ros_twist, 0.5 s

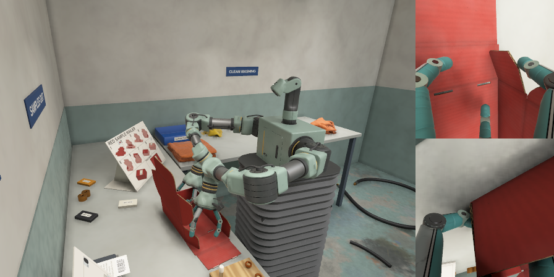R 497 -84 13, 39 9 -92, 66 67 34, 10, tips 0 -13 131, 13 7 132, -10 5 131. L 497 179 51, 31 29 -91, 66 62 42, 110, tips 0 63 147, 54 -31 147, -56 -31 147. Base. Camera 719 945 701, -29 -90 -33, -95 30 2

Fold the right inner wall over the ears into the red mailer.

right_twist: {linear: {x: -0.001, y: 0.000, z: 0.000}, angular: {x: 0.00, y: 0.00, z: 0.00}}
right_gripper: {position: 0.000}
right_thumb: {thumb_x: 0.000, thumb_y: 0.005, thumb_z: -0.003}
right_index: {index_x: -0.006, index_y: -0.003, index_z: -0.005}
right_middle: {middle_x: 0.004, middle_y: -0.001, middle_z: -0.002}
left_twist: {linear: {x: -0.002, y: -0.016, z: 0.048}, angular: {x: -0.10, y: -0.05, z: -0.13}}
left_gripper: {position: 0.086}
left_thumb: {thumb_x: 0.000, thumb_y: -0.010, thumb_z: 0.000}
left_index: {index_x: -0.002, index_y: 0.002, index_z: 0.000}
left_middle: {middle_x: 0.009, middle_y: 0.005, middle_z: -0.001}
cmd_vel: {linear: {x: 0.000, y: 0.000}, angular: {z: 0.000}}
